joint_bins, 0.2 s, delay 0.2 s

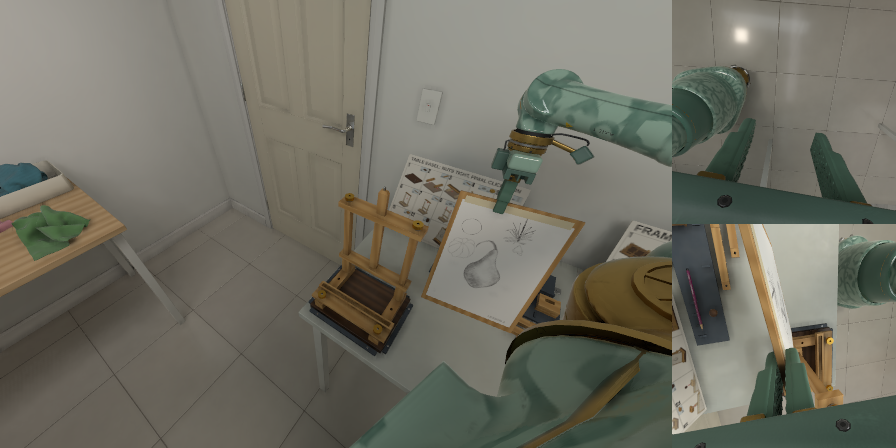R joints 75 100 -74 90 143 -119 3, 268 -593 410, -11 19 -98, -46 86 22, 5. L joints 50 80 -49 118 122 -114 -7, 354 401 369, -1 0 -100, 98 18 -1, 54. Torso joints 472. Base. Head -35 42. Camera 97 -48 767, 61 -43 -67, -57 -82 0

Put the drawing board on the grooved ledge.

135 142 122 169 123 142 150 0 128 128 128 128 128 127 128 126 128 128 128 128 128 128
